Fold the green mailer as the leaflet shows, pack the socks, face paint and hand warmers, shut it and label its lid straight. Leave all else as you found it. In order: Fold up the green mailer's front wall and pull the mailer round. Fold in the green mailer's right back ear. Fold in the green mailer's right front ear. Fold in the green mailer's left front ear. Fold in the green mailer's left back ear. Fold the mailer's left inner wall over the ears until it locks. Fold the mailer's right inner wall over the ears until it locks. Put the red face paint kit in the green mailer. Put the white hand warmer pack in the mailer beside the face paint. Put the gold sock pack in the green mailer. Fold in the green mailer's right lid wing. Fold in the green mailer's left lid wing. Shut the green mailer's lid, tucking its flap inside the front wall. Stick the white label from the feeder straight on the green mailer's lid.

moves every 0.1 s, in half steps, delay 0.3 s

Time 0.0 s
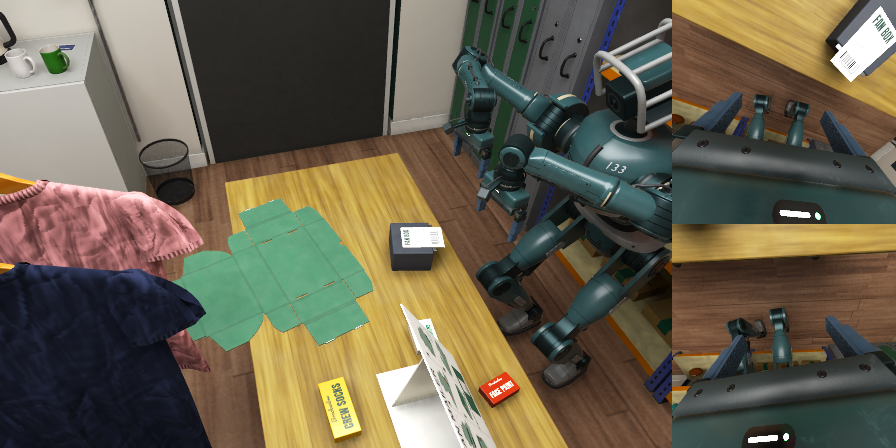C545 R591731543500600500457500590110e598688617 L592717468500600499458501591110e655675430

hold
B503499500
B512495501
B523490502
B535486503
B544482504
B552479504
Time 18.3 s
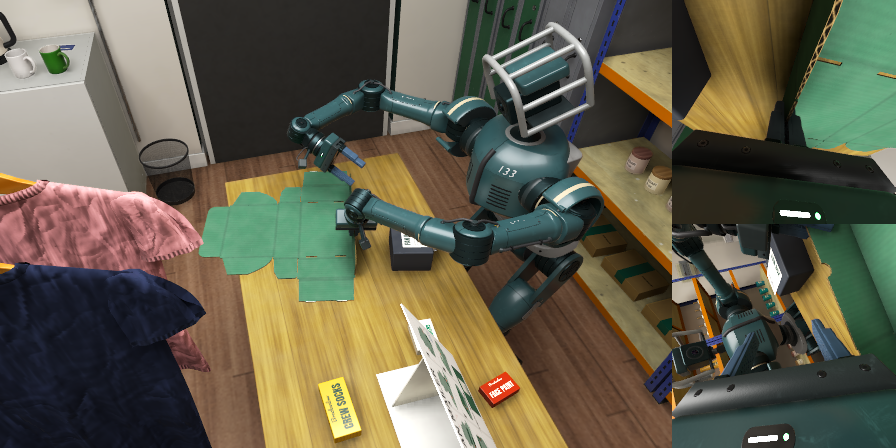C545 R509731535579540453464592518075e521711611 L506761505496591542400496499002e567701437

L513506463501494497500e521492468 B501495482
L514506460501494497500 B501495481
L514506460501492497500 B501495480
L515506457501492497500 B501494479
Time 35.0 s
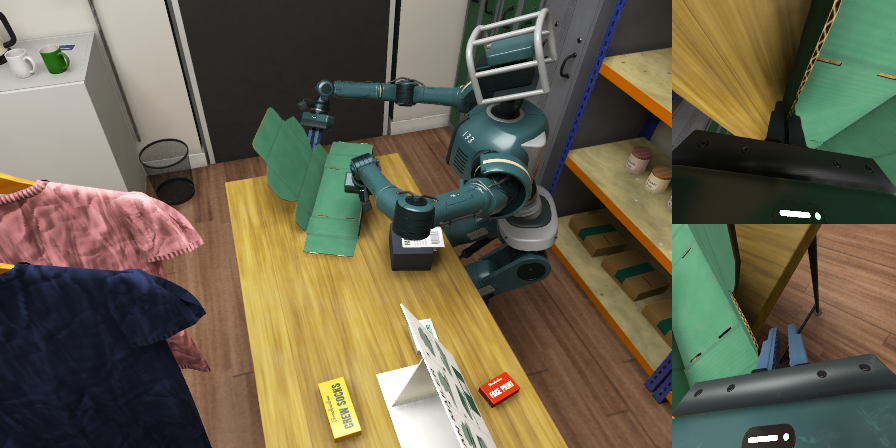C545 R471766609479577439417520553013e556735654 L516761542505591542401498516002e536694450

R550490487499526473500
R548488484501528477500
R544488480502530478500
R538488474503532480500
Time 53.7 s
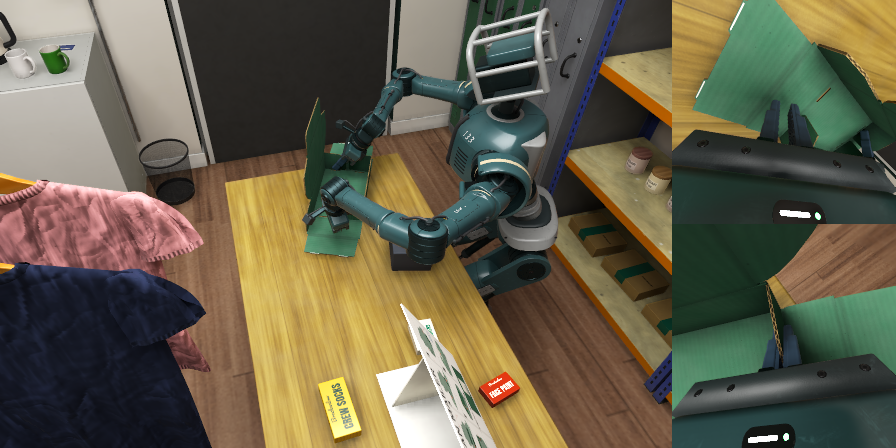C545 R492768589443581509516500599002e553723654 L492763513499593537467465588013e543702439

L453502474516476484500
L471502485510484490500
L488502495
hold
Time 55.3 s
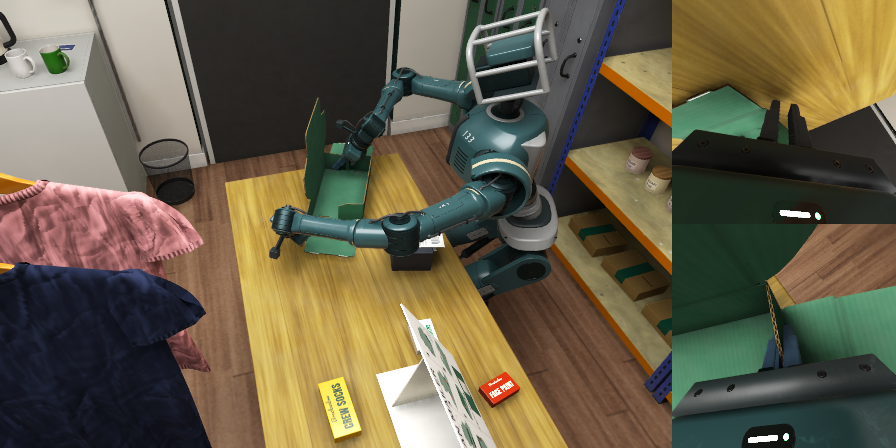C545 R492768589443581509516500599002e553723654 L463765513504579562424462553013e530710454

L550496506495524528500e531488462
L548498507494524526500
L539498512490522527500
L532498516487520526500
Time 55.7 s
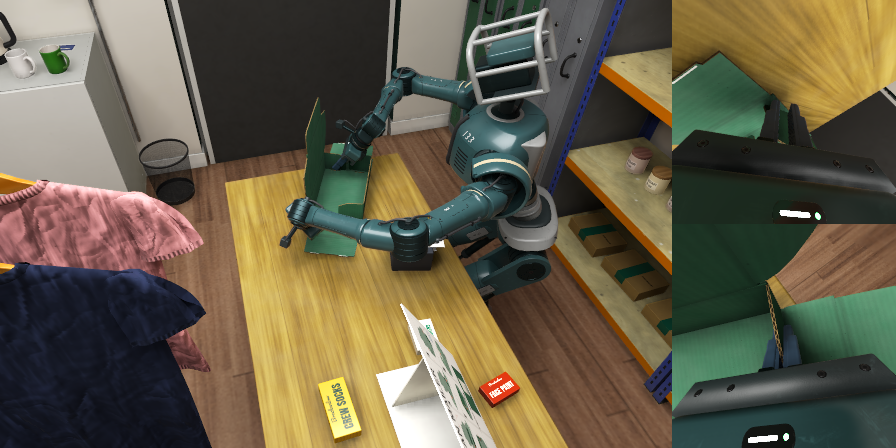C545 R492768589443581509515501599002e554723654 L472764518499580560438452562013e535708446

L528498521485520527500
L523500519483518526500
L519500521480516525500
L515498526478514526500
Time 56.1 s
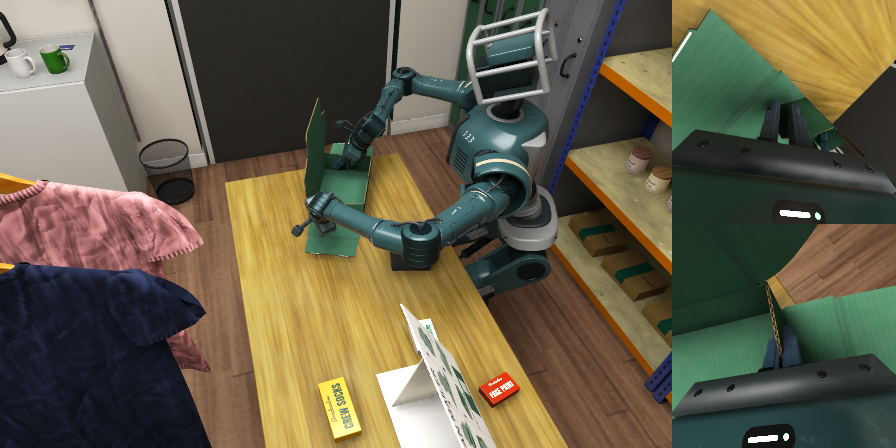C545 R492768589443581509515500599002e553723654 L481764521491583555460446574013e540706441

L511500528477514525500
L510500529477516525500
L507500528476516523500
L505500529476516523500
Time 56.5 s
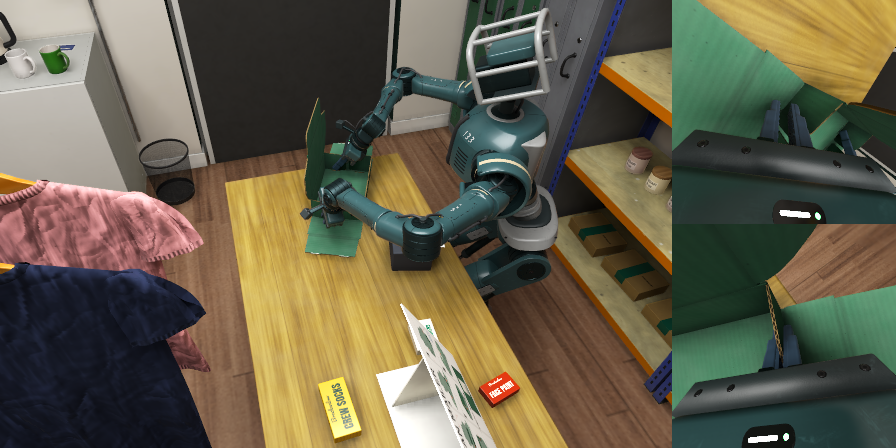C545 R492768589443581509515500599002e553723654 L485764525480587545479452585013e540702442

L502500531478516522500e478468542
L497500531477518520500e477472548
L491500533478516517500
L485502534478514515500
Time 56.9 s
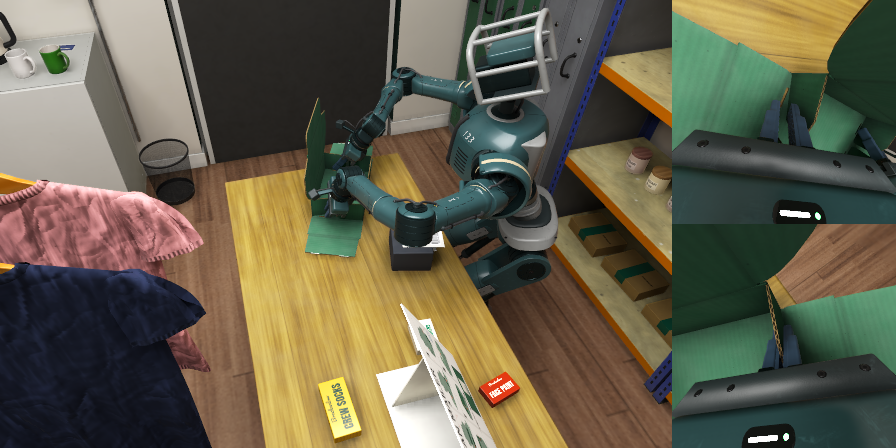C545 R492768589443581509515500599002e553723654 L487764531469590532497466594013e536696449

L477502536482510513500
L471502535485508511500
L475502528491504508500
L481502520496502505500
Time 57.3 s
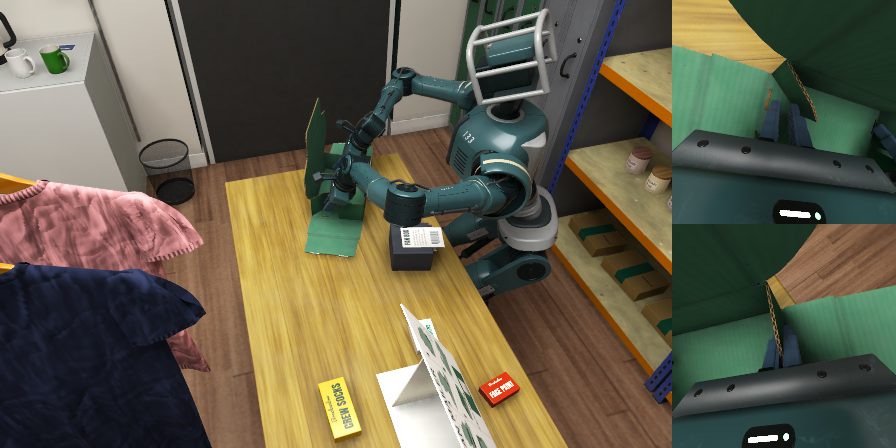C545 R492768589443581509516500599002e553723654 L485764538460589521512482598013e531691459

L490502510
L495500503498500501500
L500500496500498500500
L507500489503498498500
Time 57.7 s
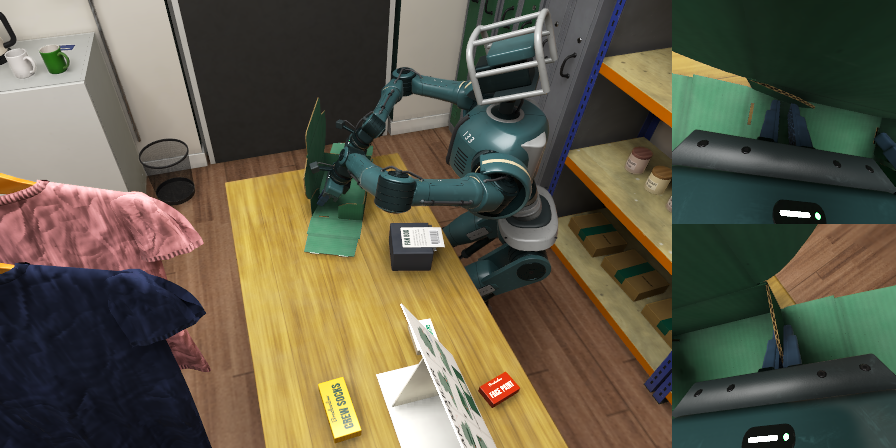C545 R492768589443581509516500599002e553723653 L481764544455588516516491598013e527691468

L522500474510494494500
L529500463516490488500
L528500452522490483500
L520500450527492478500
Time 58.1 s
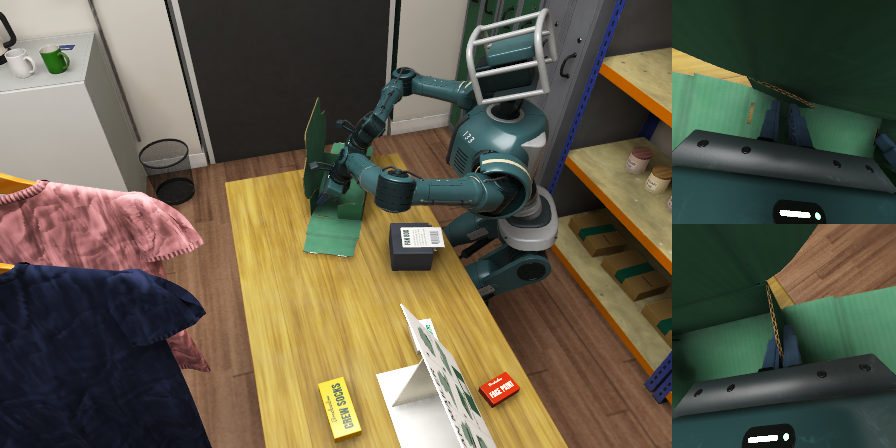C545 R492768589443581509516500599002e553723654 L481764543455588516516490598013e527691467

L510502453527494475500
L501502461526496476500
L495500464523502480500
L494498465520508482500
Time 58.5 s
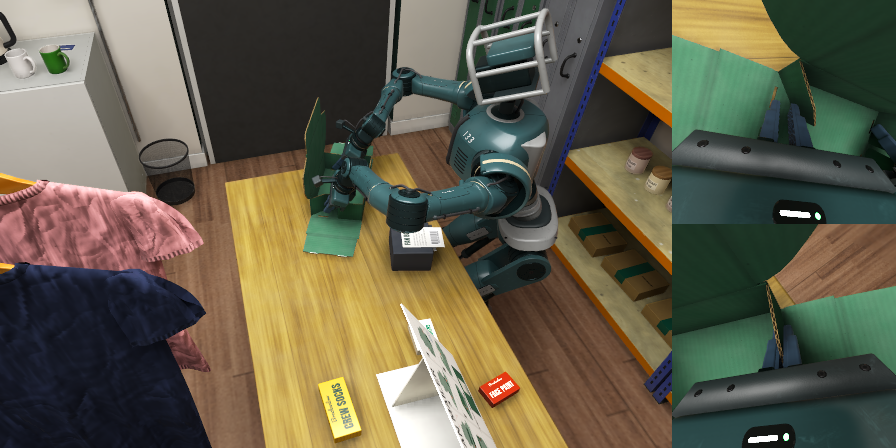C545 R492768589443581509516500599002e553723654 L487764534464589527507474596013e534694453

L493496463514516488500e521518472
L496494456509522495500
L498496439503520498500
L499498422500514500500
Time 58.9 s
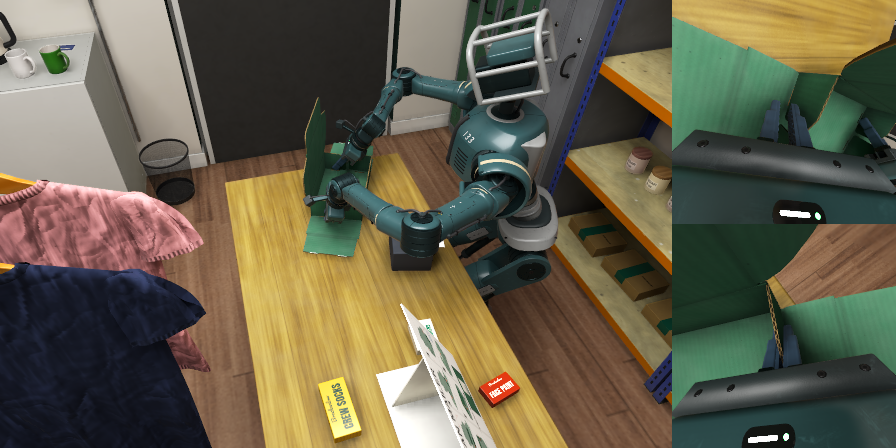C545 R492768589443581509516500599002e553723654 L486764526479588543503457590013e540701442

L500498408499508498500
L502498398499504498500
L504500394499502498500
L504502394498502497500
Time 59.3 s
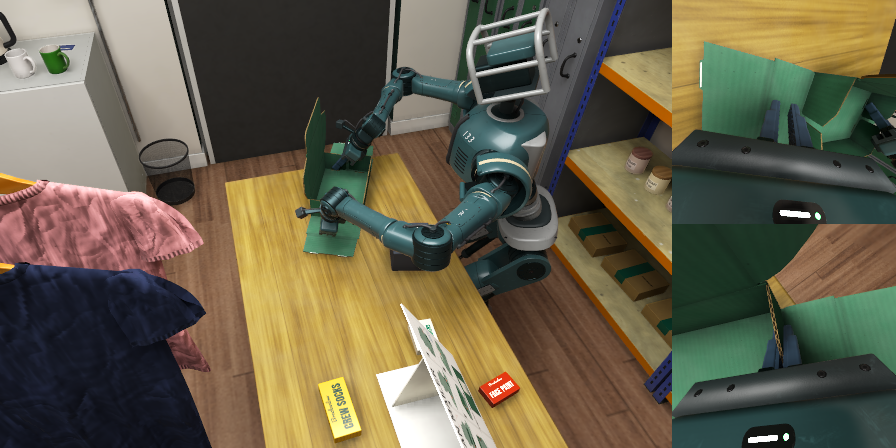C545 R492768589443581509516500599002e553723654 L486762513487586549513453587013e547705435

L503502400
L502500407e534502483
L502500430499500498500e525498488
L499500454
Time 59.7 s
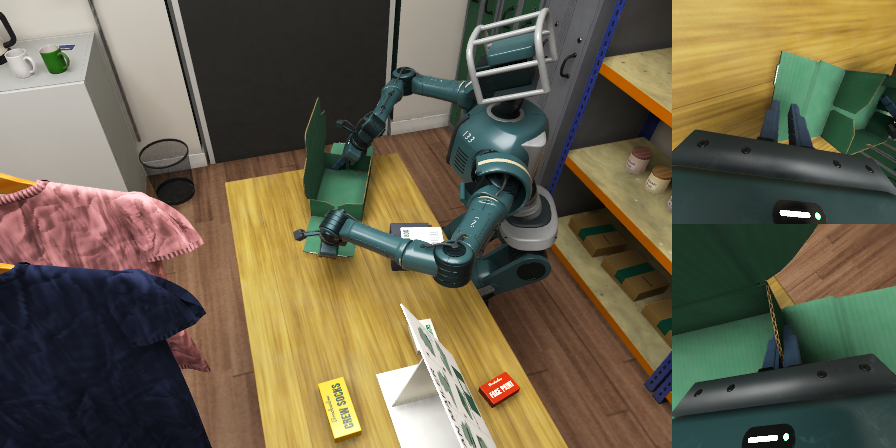C545 R492768589443581509516500599002e553723654 L487762491489587549515453587013e557709427

L501502477
hold
hold
hold
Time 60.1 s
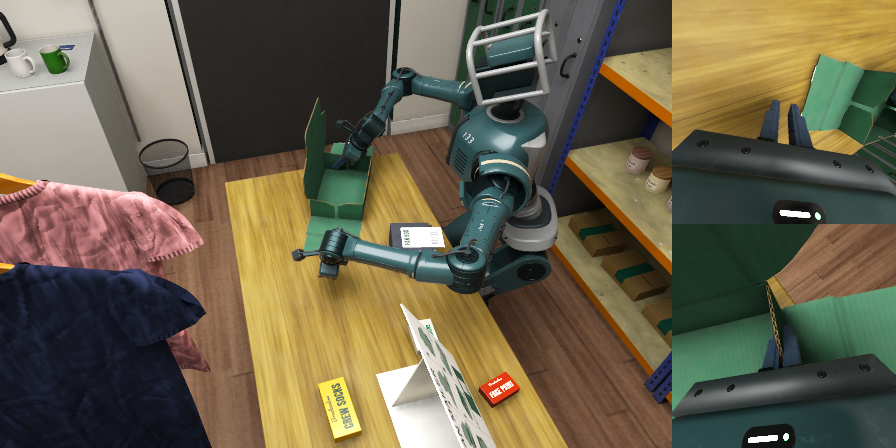C545 R492768589443581509516500599002e553723654 L487762476490587549515453587013e563709425

hold
hold
hold
L499500503
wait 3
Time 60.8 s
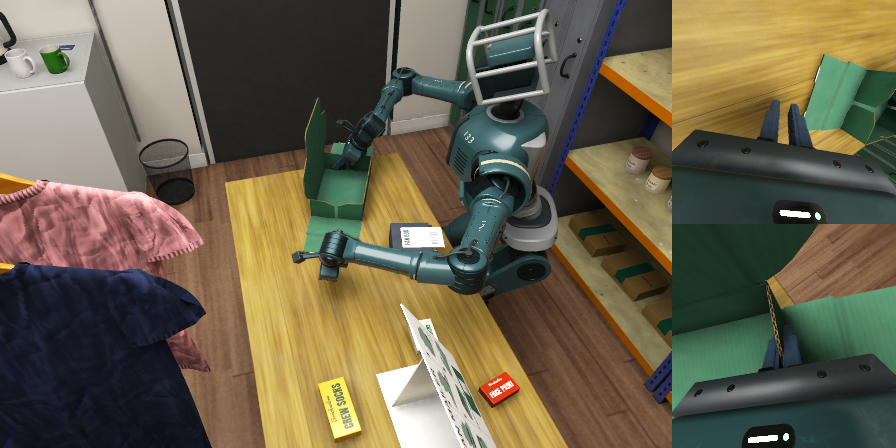C545 R492768589443581509516500599002e553723654 L487762475490587549515453587013e563710424

R500512500499500503500 L500500500500500500540
R500512500497500502500 L500502500500500500540
R499512503493500504500 L499502498500500500540
R499512503490500503500 L499502498500500500532
R499512503489500504500 L500500500
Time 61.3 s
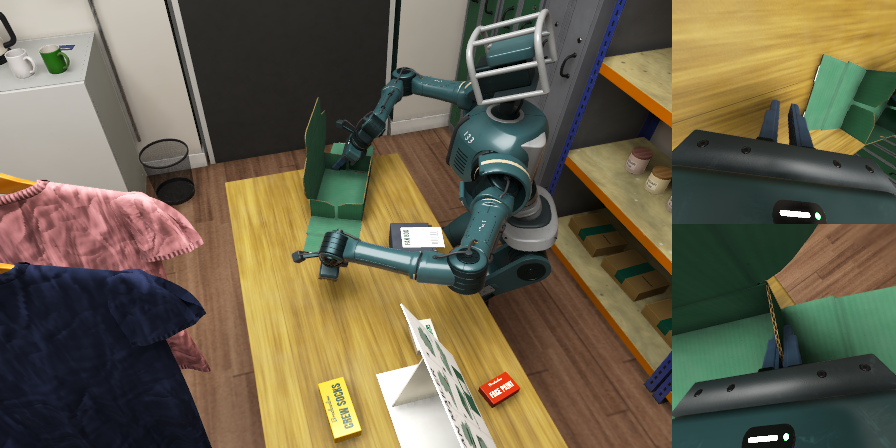C545 R492768589443581509516500599002e553723654 L487762475490587549515453587019e563710424

R500512500489500504500
R500512500489500504500 L499500503
R498512501487500505500 L499500507
R498512501489500504500 L500502521
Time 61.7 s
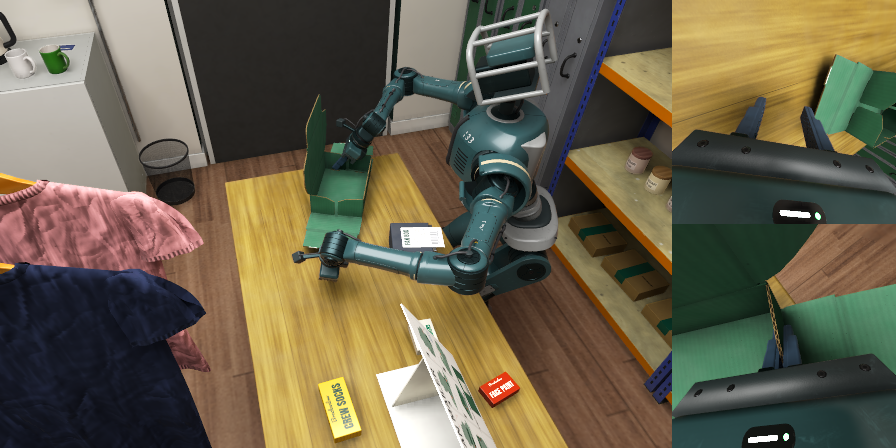C545 R492768590442581504516507598002e556724656 L487762475490587549515453587055e563710424

R498512501490500503500 L502504536
L506506552
L507504561
R500514500504500502500 L507504556
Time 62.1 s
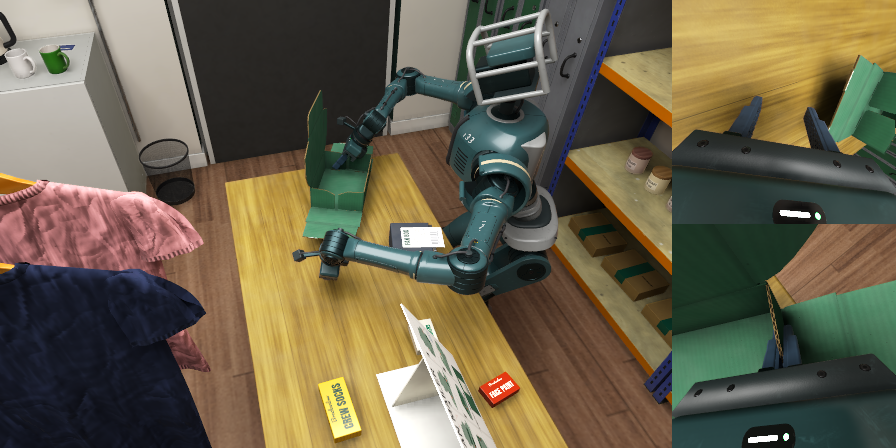C545 R492768590441580497516516598002e558726659 L487762477490587549515453587060e563710425

R499514498507500501500e492496491 L507504544
R498514497513500499500 L506500535502502499500
R499514494513500499500 L505498534502502499500
R499514494512500500500 L503488530503500498500
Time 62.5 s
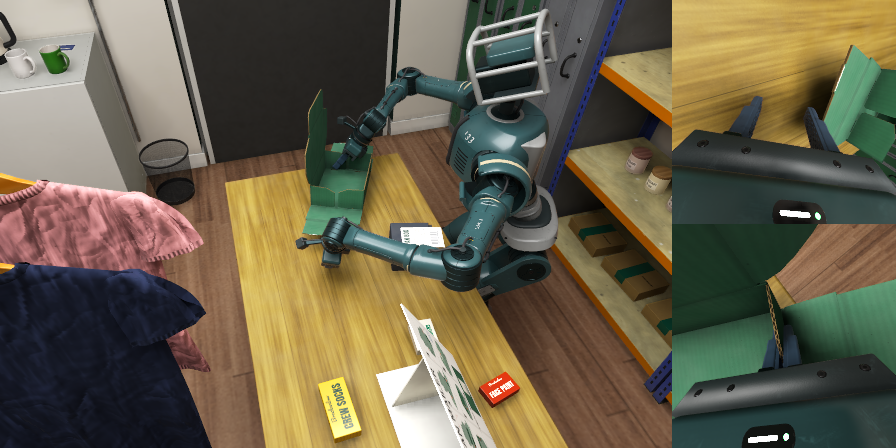C545 R492768590440580496516517597002e559726660 L489763488490587548514453587059e560709426

R498512497510500501500 L504472535506500499500
R498512497507498501500 L505458545511500499500
R498512497505498502500 L508452558517500497500
L510454575523500496500
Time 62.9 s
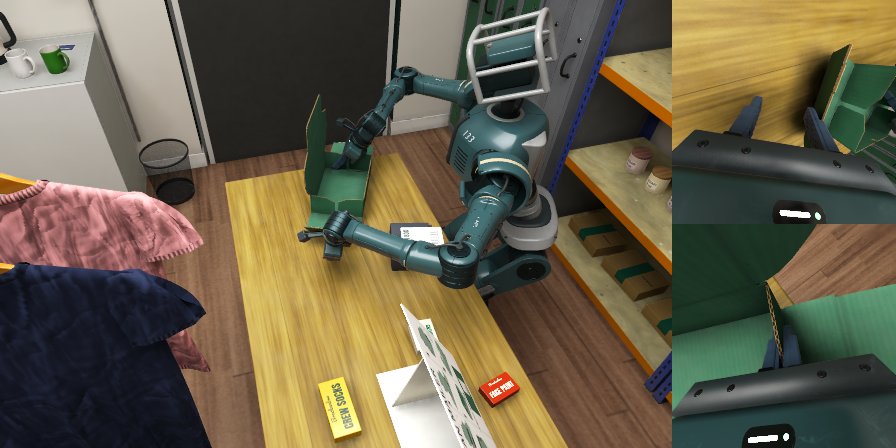C545 R492768590442581506516504599002e555723655 L490761494491586550515451586059e558707427

L512462590525500495500
L514478602523500496500
L514492605518498499500
L510504598508496502500e460484532
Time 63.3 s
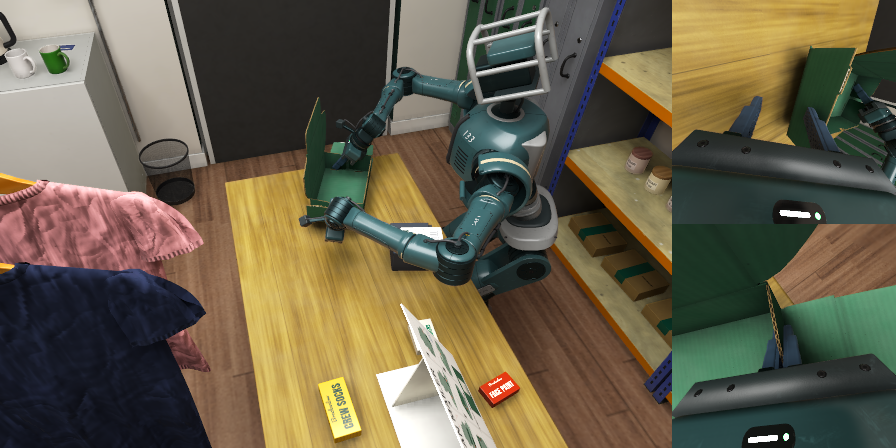C545 R492768590443581509516500599002e554723654 L492751506492580560514441580059e556706428

L503512586497496506500
L496518562485494511500
L493522541478492515500
R498512497501498502500 L489526525473490518500
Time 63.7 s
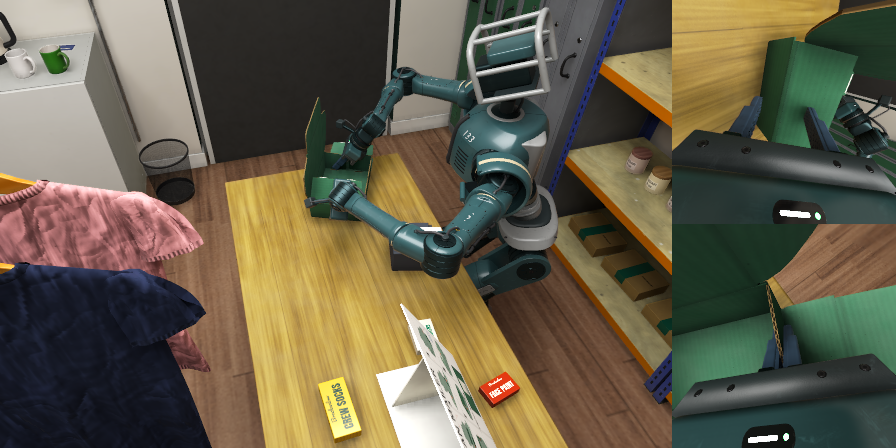C545 R492768590443581509516500599002e554723654 L495748527492572569512432572060e549705433

L487528514470490520500
L486532512471492521500
L485534511472494520500e476462543
L483530507472494520500
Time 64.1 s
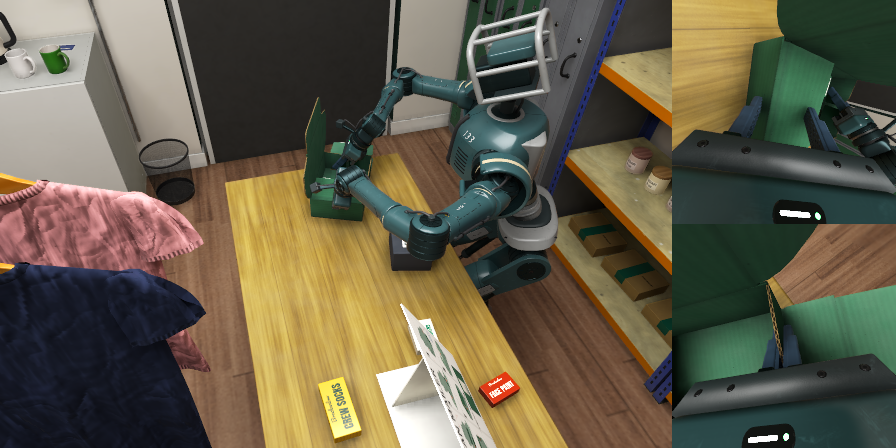C545 R492768590443581510517500599002e554723654 L494752535481580557514444582060e543698441

L483524503471496519500
L483522498471496519500
L483518494469498518500
L487516489468498516500
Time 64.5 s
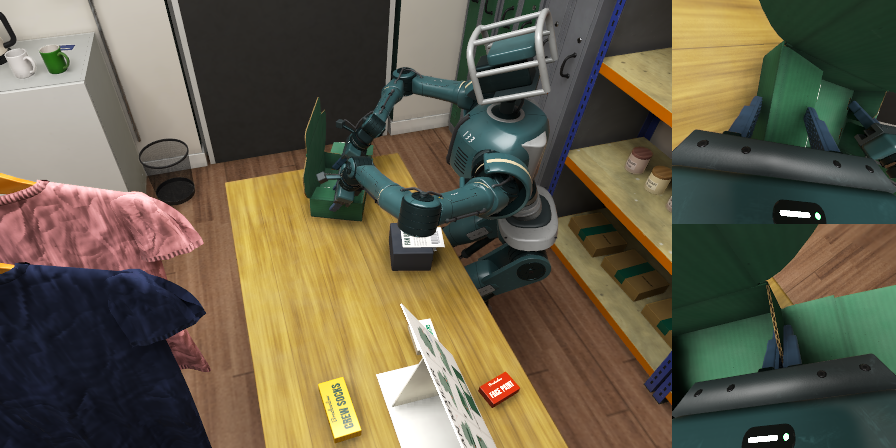C545 R492768590443581510517500599002e554723654 L492756537466586537516467593060e538689450

L486516487468498516500
L486516487469500515500
L487514489471500514500e480506537
L491512492478500510500e482512529
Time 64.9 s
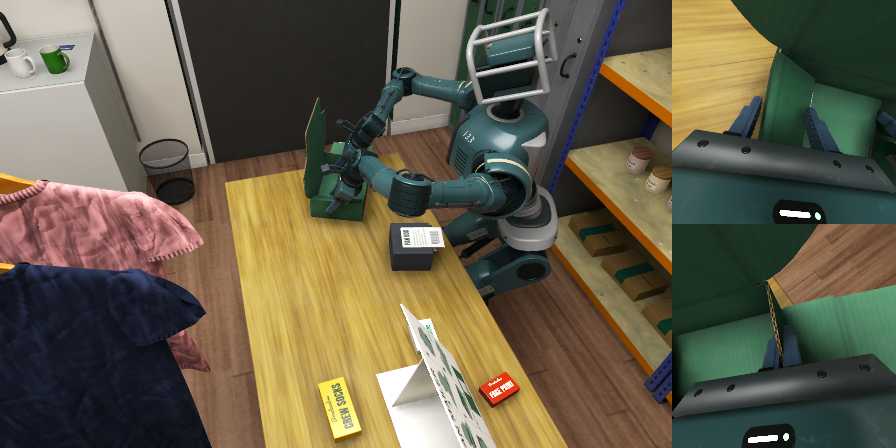C545 R492768590443581510516500599002e553723654 L489760536454587517517491598060e533685460

L494510494485500506500
L496506498492500502500
hold
hold
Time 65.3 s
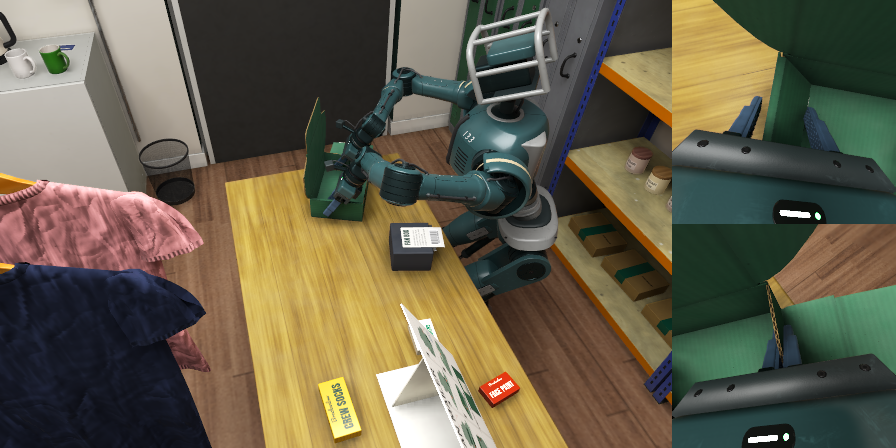C545 R492768590443581509516500599002e553723654 L487762533445584500517512598060e530684467

L499502498500500500460
L499502498498500501460
L499502498498498501460
L497502499500498500461
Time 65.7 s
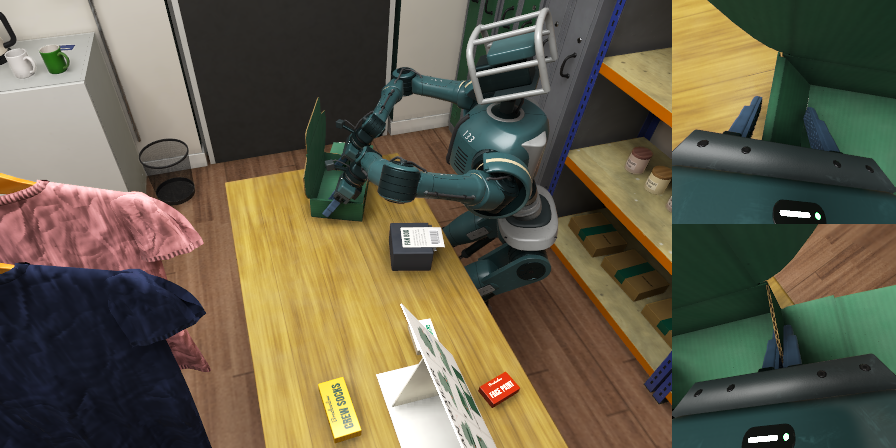C545 R492768590443581509516500599002e553723654 L486763533444583497517515597060e529684469

L499502503
hold
hold
hold
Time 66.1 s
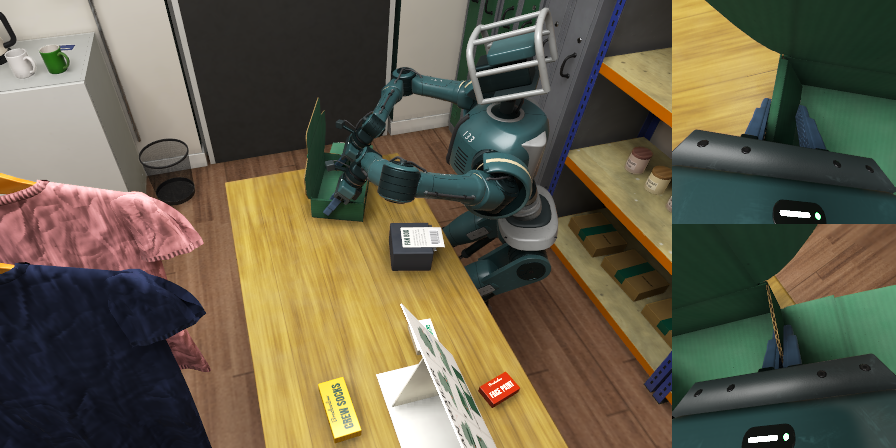C545 R492768589443581509516500599002e553723654 L486763532444583496516515598034e529684469

hold
hold
L500506512
hold
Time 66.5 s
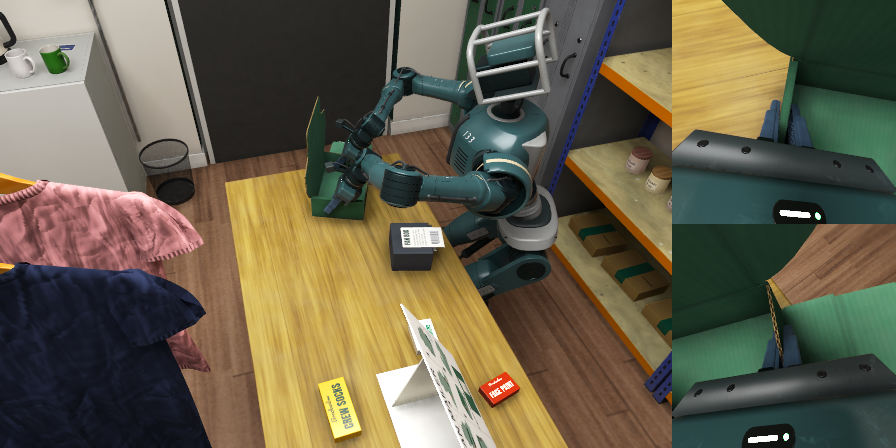C545 R492768590443581511518500598002e554723654 L486763532444583499516512598013e530685466

hold
L501504511
L500504509
hold
L499504507
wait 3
L499508507491502500509
L499512507
L499516507493500499509
L499524507
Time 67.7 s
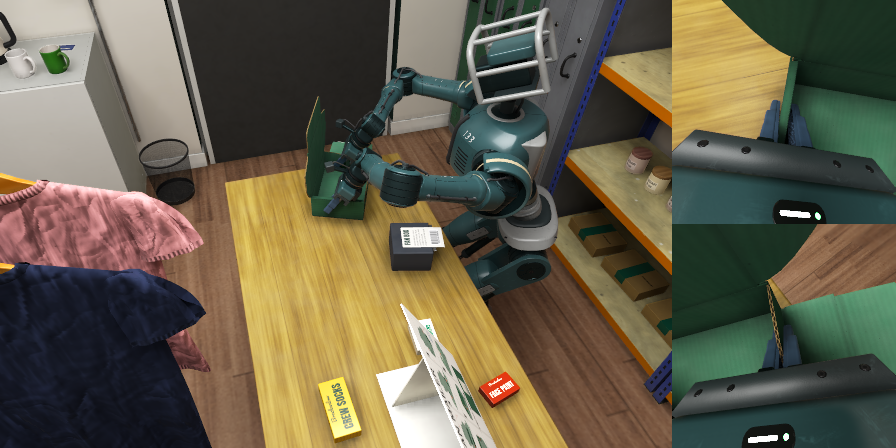C545 R492768591443581510518500598002e554723654 L486762532444583499516512598013e530685466

L499532507497500499509
L501538506
L502540508496502498509
L504544507
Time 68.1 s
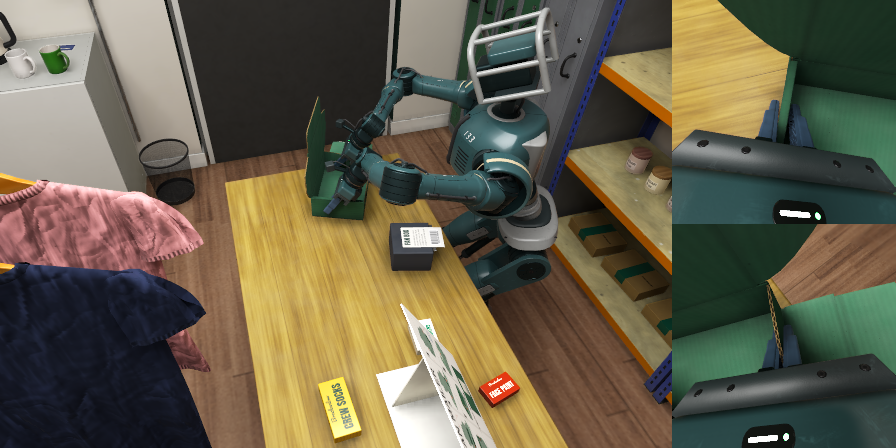C545 R492768590443581511518500598002e554723654 L486763532443582497516515598016e529685468

L502534508498502497509
hold
L500528509
hold
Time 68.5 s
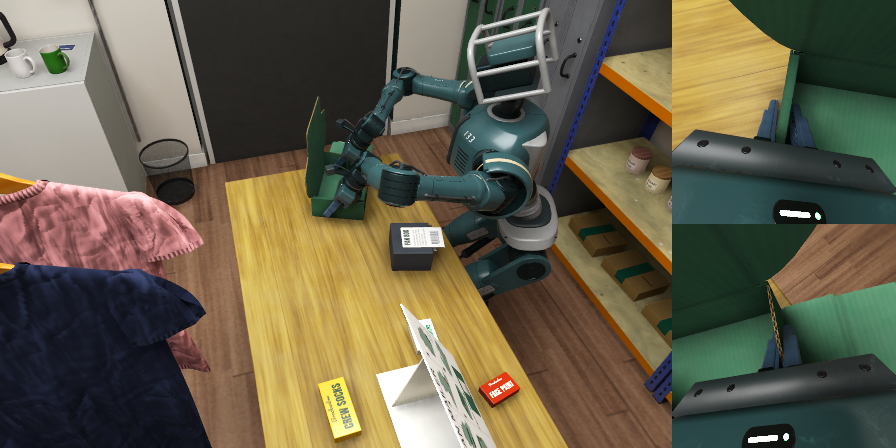C545 R492768590443581511518500598002e553723654 L486766532444583497516515598018e528686468

hold
hold
L499526507
hold
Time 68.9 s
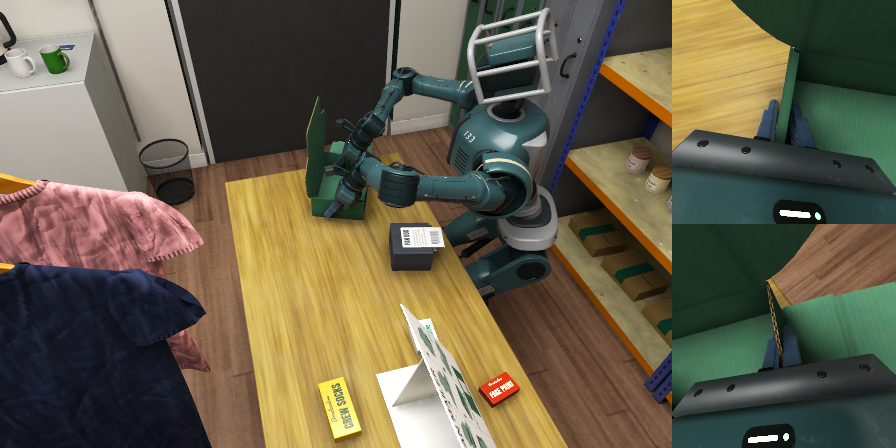C545 R492768590443581511518500598002e554723654 L486766532445583497516514598018e528687468

hold
L499526507497500502510
L499528507497500502504
hold
L498528505
hold
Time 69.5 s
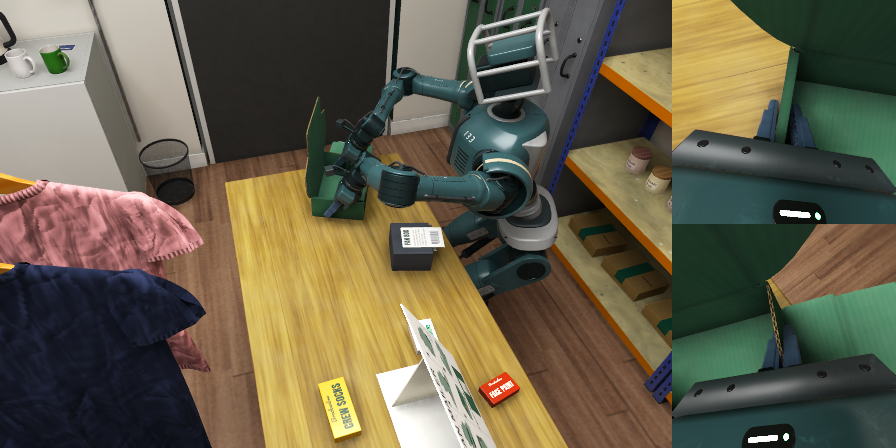C545 R492768590443581511518500598002e554723654 L486766532445583497517514598022e528687468

L498528505
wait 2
R501512493501494502540 L498528504498498505508
R501512493501494502540
R501514497501496502540 L498528504
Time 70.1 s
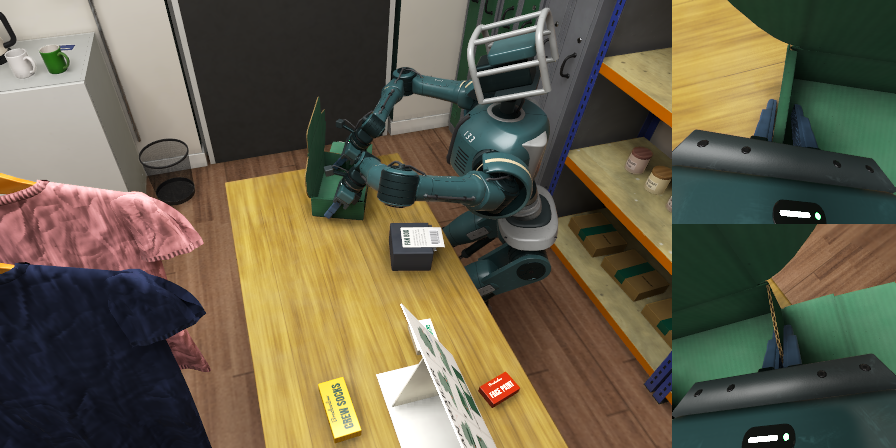C545 R492768590443581511518500598002e553723654 L487767532446584497518514597022e528687468

R502514499501498502540
R501514502500500500536
hold
R501512502
